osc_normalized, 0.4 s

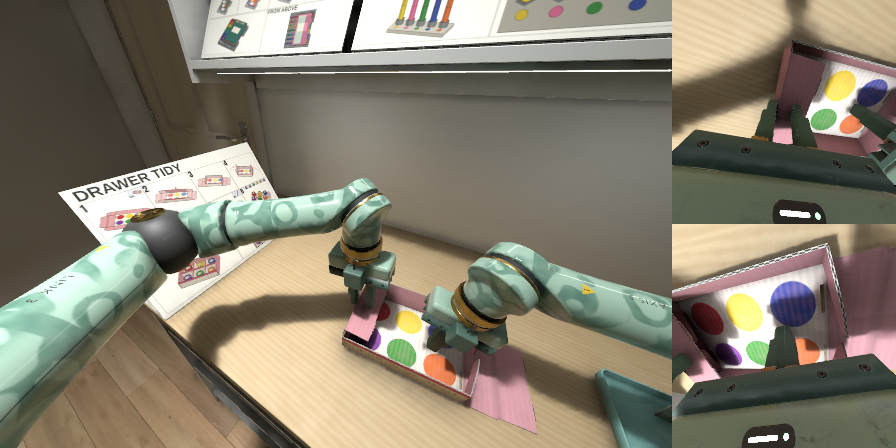R 487 -117 815, 8 21 -98, -23 -95 -22, 0. L 522 27 861, 0 -8 -100, -24 -97 8, 21. Base. Camera 224 18 1237, 82 17 -55, 21 -98 0

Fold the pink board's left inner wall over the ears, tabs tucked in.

[0.000, 0.000, -0.004, 0.000, 0.006, 0.000, 0.99, -0.004, 0.014, -0.023, -0.205, 0.047, 0.001, 0.61, 0.000, 0.000, 0.000]
